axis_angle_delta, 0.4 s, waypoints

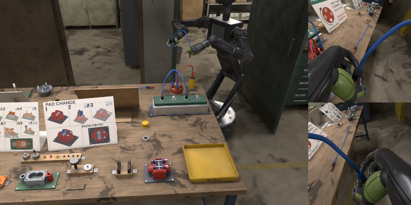R 529 -115 248, 47 62 -62, 79 -61 -1, 4, tips 18 33 106, 18 60 108, 6 45 63, -10 43 56, -22 42 51. L 512 112 277, 9 -70 -71, -99 -13 0, 7, tips 17 -32 106, 19 -62 108, 6 -45 62, -10 -43 56, -22 -41 51. Base. Camera 1806 1694 1106, -43 -72 -55, -86 52 0

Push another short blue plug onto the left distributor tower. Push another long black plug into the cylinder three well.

right position: 0.0 -0.1 0.0; rotation: 1.00 0.00 0.03 0.1; gripper: 0.0; thumb: 0.0 0.5 -0.1; index: 0.2 -0.8 -0.4; middle: 0.0 0.0 0.0; ring: 0.0 0.0 0.0; little: 0.1 0.0 0.0
left position: 0.0 -0.1 0.0; rotation: 0.98 -0.16 -0.11 0.1; gripper: 0.0; thumb: 0.1 -0.4 -0.2; index: 0.0 0.7 -0.3; middle: 0.0 0.1 0.1; ring: 0.0 0.0 0.0; little: 0.0 0.0 0.0
base: -1.5 2.7 -1.7
